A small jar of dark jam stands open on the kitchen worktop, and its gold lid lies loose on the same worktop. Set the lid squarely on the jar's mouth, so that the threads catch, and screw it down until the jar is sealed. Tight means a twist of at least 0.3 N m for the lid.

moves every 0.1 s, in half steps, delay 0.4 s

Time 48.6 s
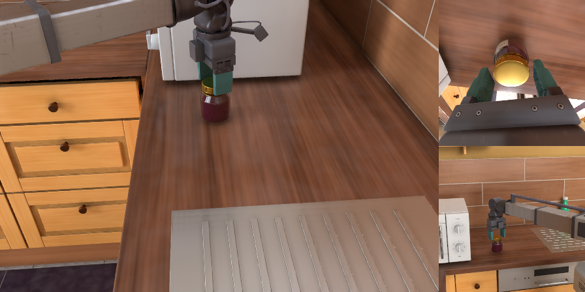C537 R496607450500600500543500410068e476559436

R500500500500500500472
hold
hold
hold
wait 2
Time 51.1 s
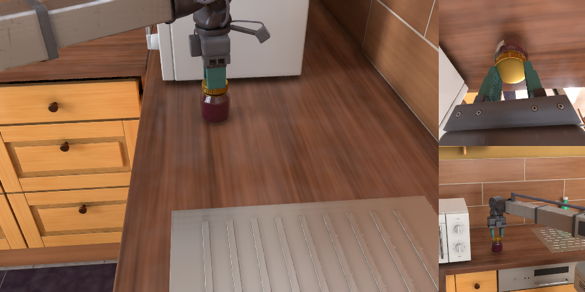C537 R496606450501600500509500400040e476558436

R502504500500594502500
R502504500500594500500
R502504498498578500500
R502502498498556500500
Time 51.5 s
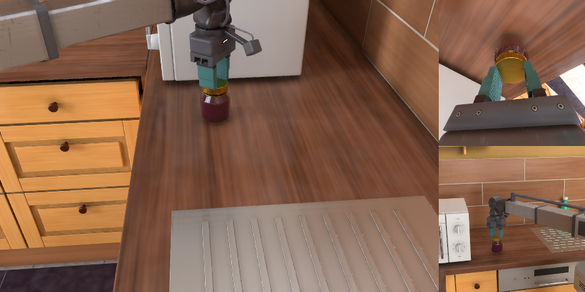C537 R496606451500600500443500418040e476558436

R502502498500530500500
hold
hold
R502502498498516500500
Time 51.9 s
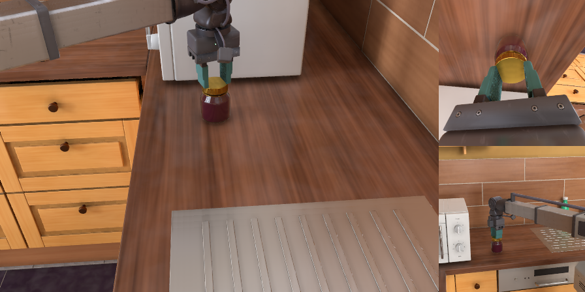C537 R496606451500600500406500465040e476558436

R502502498498532500500
R500502498500540500500
R500504500500540500500
R500504500500540500500
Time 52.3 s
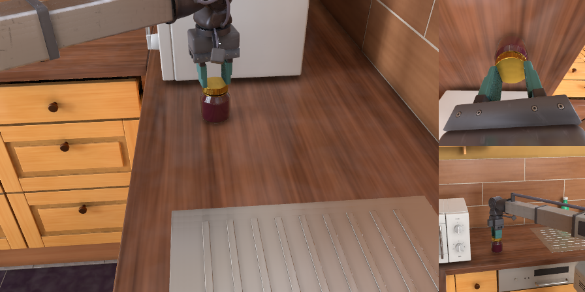C537 R496606451500600500404500474040e476558436

R500502502500538500500
R502502502500528500500
R502502504500518500500
R502504504500512500500
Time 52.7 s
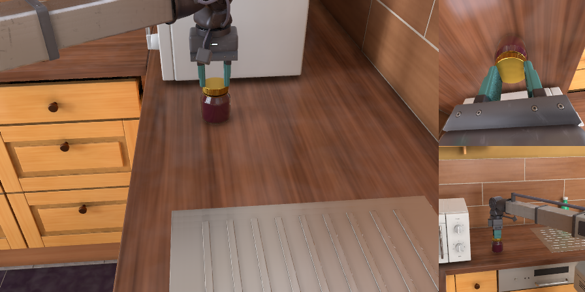C537 R496606450500600500400500501040e476558436

R502504504500508500500
hold
hold
hold
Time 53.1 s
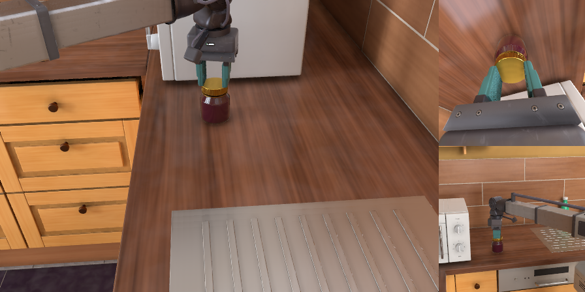C537 R496606450500600500402500518040e476558436

hold
R502506502
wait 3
R504506504500514500500
R504506504500526500500
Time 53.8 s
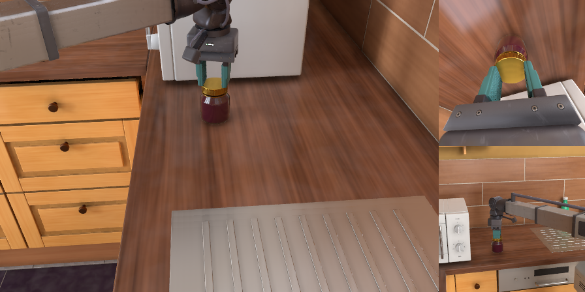C537 R496606450500600500402500520040e476558436

R504506504500524500500
R504506504500518500500
R504506504500514500500
hold
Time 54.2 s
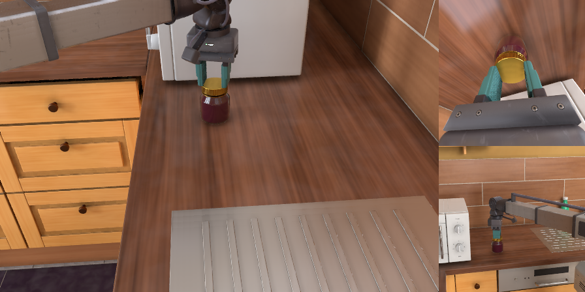C537 R496606450500600500403500524040e476558436

R504506504500506500500
hold
hold
R504502504
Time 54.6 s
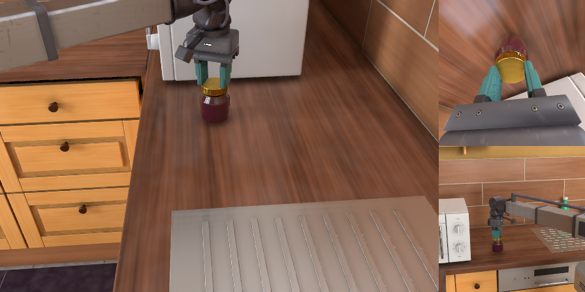C537 R496606450500600500406500535040e476558436

R504488504e500484500
R504470504e502466502
R502450502500502500500e502456502
R498438498e502452500
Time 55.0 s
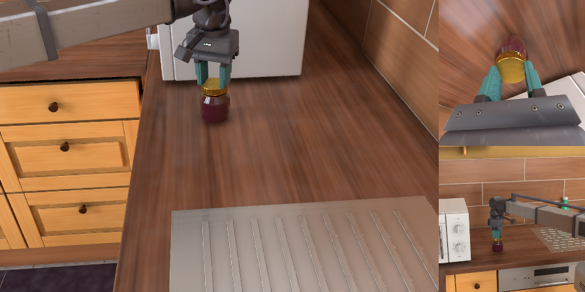C537 R496606450500600500407500536040e476558436

R500440500e500454500
R502442500e500454500
R500446500e500454500
R500458500e500458500
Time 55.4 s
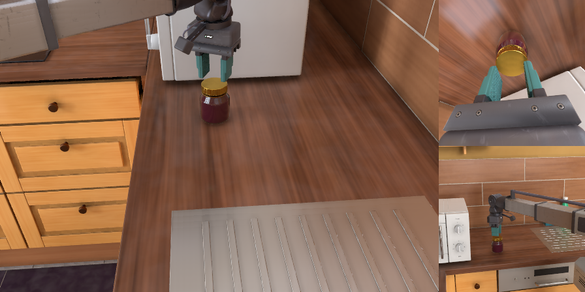C537 R496601451500600500407500538040e476552436

hold
hold
hold
hold
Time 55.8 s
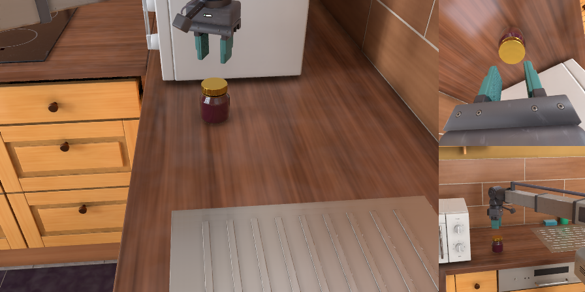C537 R496591451500600500407500538040e476542436

hold
R500500500500500500540
R500500500500500500540
R500500500500500500540
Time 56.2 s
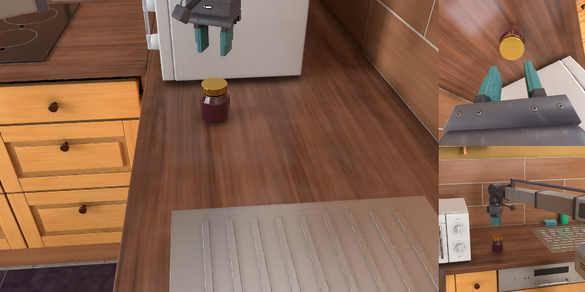C537 R496588451500600500407500538040e476540436

R500500500500500500540
R500500500500500500540
R500500500500500500533
hold
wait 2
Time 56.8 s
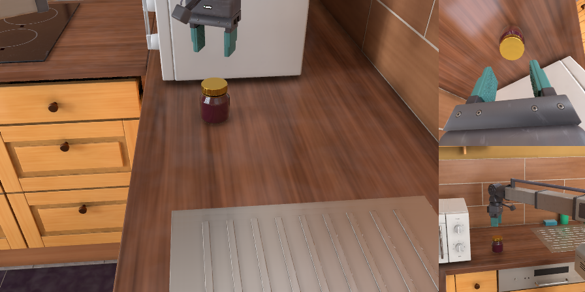C537 R496588451500600500407500538061e476540436

hold
hold
hold
hold
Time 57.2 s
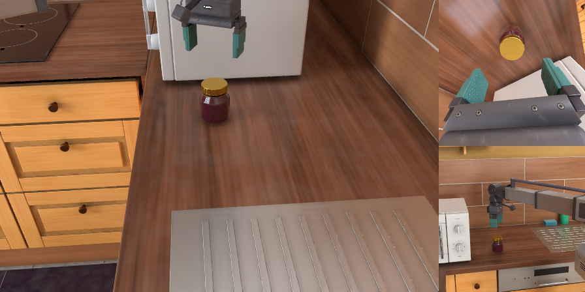C537 R496588451500600500407500538094e476540436

hold
hold
hold
hold
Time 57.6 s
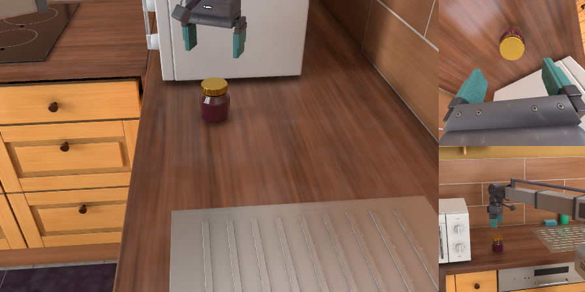C537 R496588451500600500407500538094e476540436

hold
hold
hold
hold
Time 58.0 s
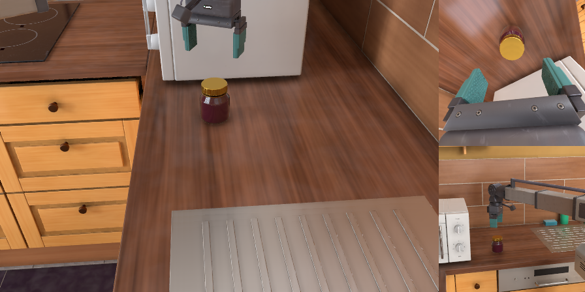C537 R496588451500600500407500538094e476540436

done
